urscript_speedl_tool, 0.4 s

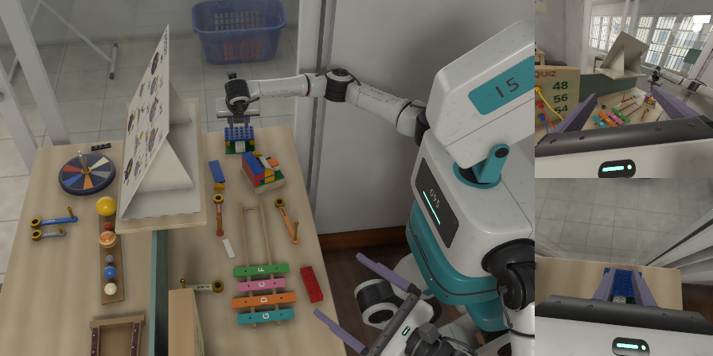R -95 1105 1298, -4 87 50, 100 0 8, 37. L 145 896 555, -71 7 70, 63 -38 68, 128. Base. Camera 1165, 0 72 69, 100 0 0

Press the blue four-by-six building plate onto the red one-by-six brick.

speedl(in_tool([-0.058, -0.002, 0.001, 0.02, -0.02, -0.02]), a=5) # right
rq_move(182) # right
speedl(in_tool([0.000, 0.000, 0.000, 0.00, 0.00, 0.00]), a=5) # left
rq_move(0) # left
set_base([0.000, 0.000, 0.000])
